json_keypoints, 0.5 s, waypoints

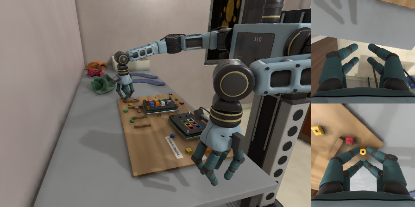R 592 -367 26, -5 -4 -100, 63 -77 0, 10, tips 18 -13 131, 19 13 131, -19 6 130, -19 -6 130. L 472 354 92, 0 0 -100, -99 -16 0, 22, tips 19 19 131, 19 -19 131, -19 -19 131, -19 19 131. Base. Camera 693 629 403, -25 -89 -39, -96 27 0
{"right": {"points": [598.3, -362.7, 145.8, 582.2, -355.6, 26.2, 601.4, -379.2, 26.0], "thumb": [18.4, -13.3, 130.6], "index": [18.6, 13.3, 130.7], "middle": [-18.6, 6.0, 130.3], "ring": [-18.6, -5.6, 130.4]}, "left": {"points": [471.8, 354.4, 212.2, 451.7, 351.2, 92.1, 492.8, 357.8, 92.3], "thumb": [18.6, 18.7, 131.2], "index": [18.6, -19.1, 131.1], "middle": [-18.6, -18.8, 130.9], "ring": [-18.6, 18.8, 131.1]}, "base": [0.0, 0.0, 0.000]}

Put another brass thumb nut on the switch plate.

{"right": {"points": [574.2, -300.3, 196.1, 561.7, -301.1, 76.3, 578.5, -311.9, 76.3], "thumb": [18.4, -5.7, 127.7], "index": [18.6, 1.4, 125.7], "middle": [-18.6, -5.0, 125.4], "ring": [-18.6, 5.5, 125.3]}, "left": {"points": [471.6, 354.7, 212.1, 451.6, 351.8, 92.0, 492.6, 358.1, 92.2], "thumb": [18.6, 19.3, 131.2], "index": [18.6, -18.9, 130.7], "middle": [-18.6, -19.2, 131.0], "ring": [-18.6, 18.4, 131.0]}, "base": [-0.4, -0.1, 0.000]}
